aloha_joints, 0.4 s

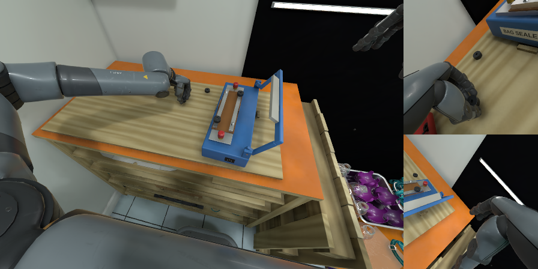R joints 47 92 -9 117 95 -85 28, 522 -303 320, 0 0 -100, 97 26 0, 96, tips 17 -13 122, 29 106 123, 6 107 125, -18 107 121. L joints 77 73 -89 108 62 -41 49, 641 201 31, 0 0 -100, -95 30 0, 19, tips 17 -27 124, 25 -63 125, 6 -63 125, -13 -40 67. Torso joints 594. Base. Camera 123 14 481, 59 12 -80, 19 -98 0
[1.339, 1.282, -1.557, 1.885, 1.079, -0.709, 0.861, 0.20, 0.017, -0.027, 0.124, 0.025, -0.063, 0.125, 0.006, -0.063, 0.125, -0.013, -0.040, 0.067, 0.814, 1.600, -0.164, 2.050, 1.664, -1.481, 0.485, 1.00, 0.017, -0.013, 0.122, 0.029, 0.106, 0.123, 0.006, 0.107, 0.125, -0.018, 0.107, 0.121, 0.594, 0.000, 0.000, 0.000]

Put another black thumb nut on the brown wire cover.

[1.352, 1.291, -1.545, 1.903, 1.080, -0.742, 0.892, 0.02, 0.018, -0.041, 0.120, 0.025, -0.057, 0.123, 0.006, -0.058, 0.122, -0.013, -0.040, 0.064, 0.811, 1.602, -0.161, 2.051, 1.666, -1.479, 0.485, 1.00, 0.017, -0.013, 0.122, 0.029, 0.106, 0.124, 0.006, 0.107, 0.125, -0.018, 0.107, 0.121, 0.594, 0.000, 0.000, 0.000]
